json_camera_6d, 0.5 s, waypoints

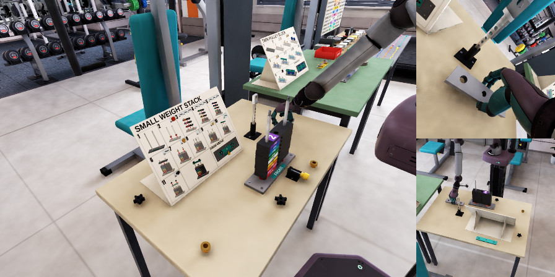R 347 -64 1120, 11 76 64, -76 -35 54, 40, tips 16 19 124, 25 73 125, 7 74 125, -10 43 56, -22 42 51. Base. Camera 640, -5 -83 -56
{"arm": {"position": [0.347, -0.064, 1.120], "rotation": [-0.637, 0.550, -0.540, -0.763, -0.352, 0.542], "gripper": 0.040, "thumb": [0.016, 0.019, 0.124], "index": [0.025, 0.073, 0.125], "middle": [0.007, 0.074, 0.125], "ring": [-0.010, 0.043, 0.056], "little": [-0.022, 0.042, 0.051]}, "base": [0.000, 0.000, 0.000]}

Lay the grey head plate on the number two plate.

{"arm": {"position": [0.338, -0.095, 1.078], "rotation": [-0.637, 0.550, -0.540, -0.763, -0.352, 0.542], "gripper": 0.025, "thumb": [0.020, 0.060, 0.109], "index": [0.022, 0.051, 0.119], "middle": [0.005, 0.054, 0.118], "ring": [-0.010, 0.043, 0.056], "little": [-0.021, 0.042, 0.051]}, "base": [0.000, 0.000, 0.000]}
